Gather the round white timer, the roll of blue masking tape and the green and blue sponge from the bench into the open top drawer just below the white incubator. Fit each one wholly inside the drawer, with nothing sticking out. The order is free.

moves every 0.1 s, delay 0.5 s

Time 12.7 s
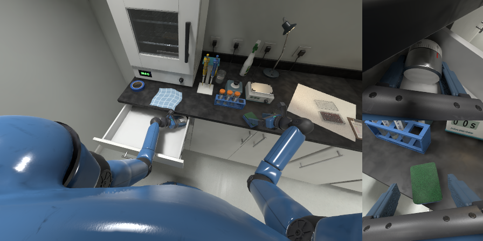C556 R617648356475569568594500535094e584638261 L505693380579548538543500410063e453644281

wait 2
L493496497
L485494494
L477493490500503500500
L471493487500507500500
L466494486500510499500
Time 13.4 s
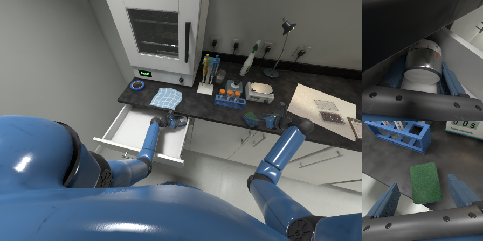C556 R617648356475569568594500535094e584638261 L505693380579548538543500410062e453644280

L463495485500513499500
L462496485500515500500
L462497485500516500500
L463497485500515500500
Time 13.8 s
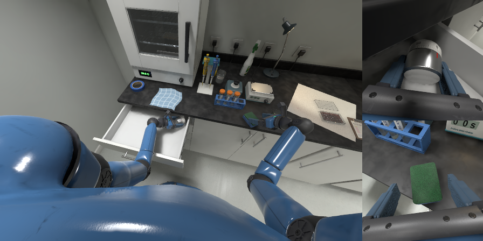C556 R617648356475569568594500535094e584638261 L497691377580548536541500409062e451645278

L465497486500513500500
L468499487500512500500
L471501489500510500500
L477504493
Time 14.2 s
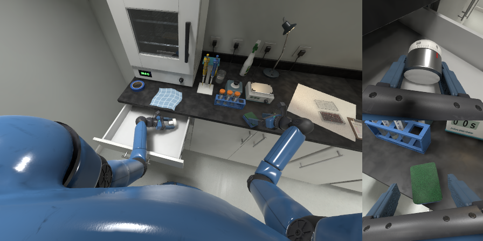C556 R617648356475569568594500535094e584638261 L481689370586548519522500402062e445643284

L483507495500502501518
L490508497
L496508498
L499505499
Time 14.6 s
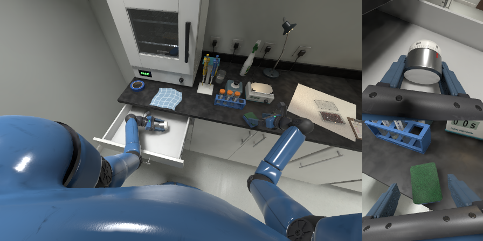C556 R617648356475569568594500535094e584638261 L466688364588547502503500400062e439640290

hold
hold
hold
hold
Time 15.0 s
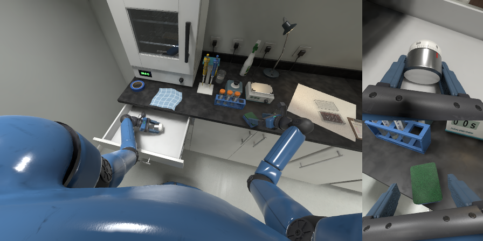C556 R617648356475569568594500535094e584638261 L459692363588548500499500400062e437639292

hold
L500500500500500506510
L500501500500501513500
L501502499500502519500
L500502500500502524500
L499502500501501526500
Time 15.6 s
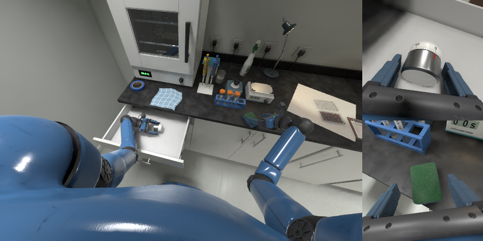C556 R617648356475569568594500535094e584638261 L459693362588548500499500400080e437639293

L498502500501501525500
L498502500501502525500
L498501500501502525500
L498501500501502525500
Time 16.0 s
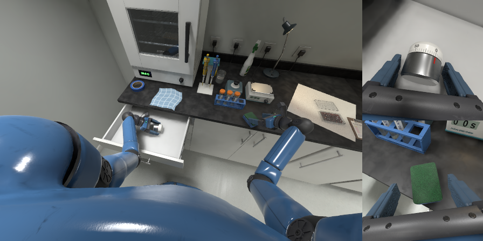C556 R617648356475569568594500535094e584638261 L459693362571570498497500400090e442641288

L497502500501502525500
L497502500502502525500
L497501501502502525500
L497500501502502526500
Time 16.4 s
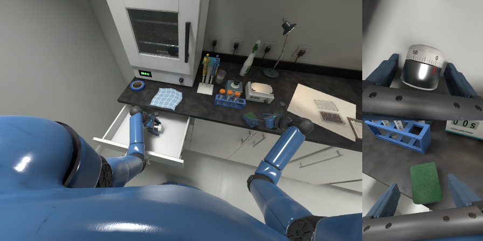C556 R617648356475569568594500535094e584638261 L458694362539592498495500400090e448643284

L497500501502501526500
L497500500503501525500
L497498501503502524500
L498498501502502521500
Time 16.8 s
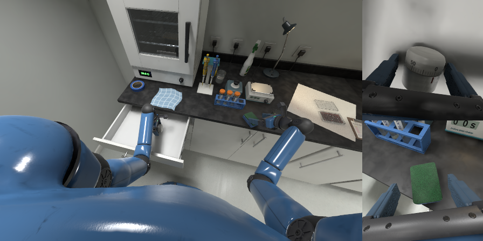C556 R617648356475569568594500535094e584638261 L457695363501600500492500400090e453644283

L498497501502501518492
L498498500501501513500
L499498500501501509500
L500499500501500505492
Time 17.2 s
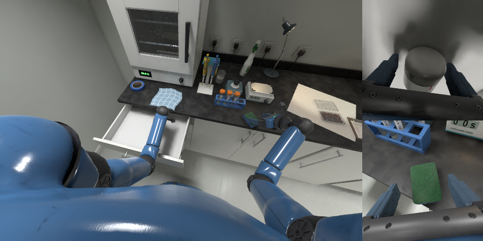C556 R617648356475569568594500535094e584638261 L456695363463593504490500401090e459643283

L501499500500500501492
L500499500500500500492
L499500500500500500492
L500500500500500500492
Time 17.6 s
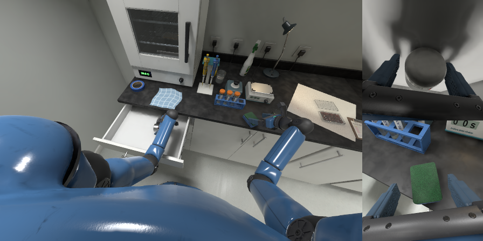C556 R617648356475569568594500535094e584638261 L455694363444582507488500401082e462643284

L500500500500500499492
hold
L500500500500500500492
hold
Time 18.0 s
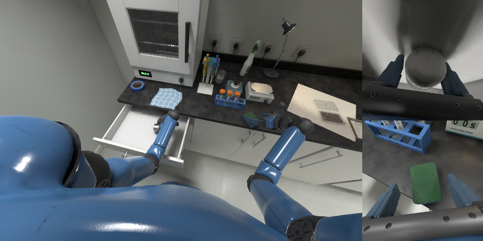C556 R617648356475569568594500535094e584638261 L456694363443582507488500401066e462643284

L500499500
L500495499500500497500
L501490499499499493500
L502489499499498489500
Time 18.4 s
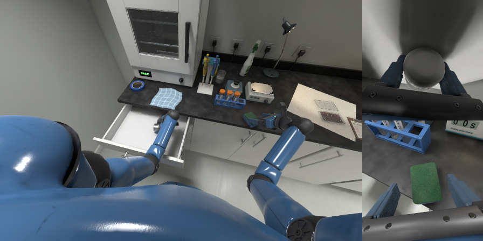C556 R617648356475569568594500535094e584638261 L456694363443582507488500401065e462643284

L503490500499497485500
L503492500498496482500
L503492501498495482500
L502492501499495483500
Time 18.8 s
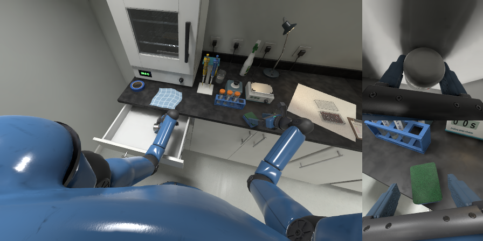C556 R617648356475569568594500535094e584638260 L456692363446584507488500401065e462643283

L502493501500495483500
L502494501500495483500
L501493502500495483500
L501493504500494482500
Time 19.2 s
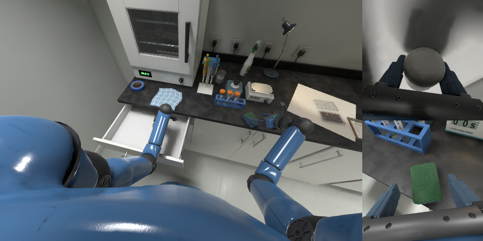C556 R617648356475569568594500535094e584638261 L457688363470596501495500400065e458643285

L500495504501494482500
L499496504501494483500
L499496505502494483500
L499497506502494483500
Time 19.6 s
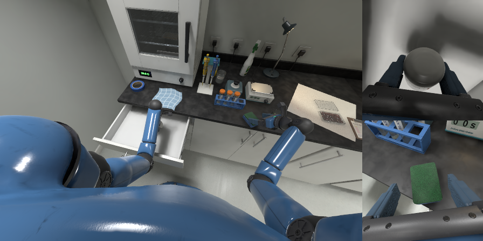C556 R617648356475569568594500535094e584638261 L458686364493600500501500400065e455643285

L499498505502493483500
L499498506503493484500
L498499505504493484500
L498499506504493484500
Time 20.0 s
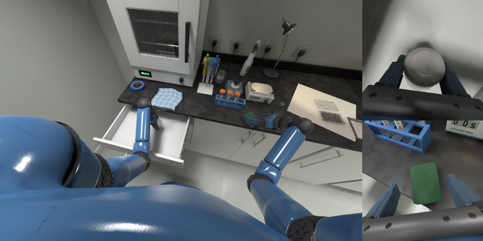C556 R617648356475569568594500535094e584638261 L458684366524597503512500401065e450642286

L498500506504493483500
L499502505505493484500
L499503505506493484500
L500504504506493485500
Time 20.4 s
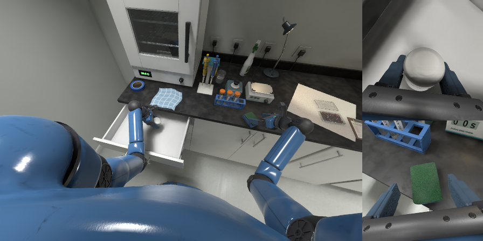C556 R617648356475569568594500535094e584638261 L457683369547588511522500403065e446643285

L500504503505494486500
L500505502504495489500
L500506501503496493500
hold
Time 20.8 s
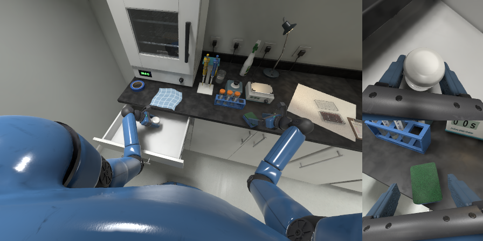C556 R617648356475569568594500535094e584638261 L457684371566572523533500405065e443643282

hold
L500499500
hold
L500500500
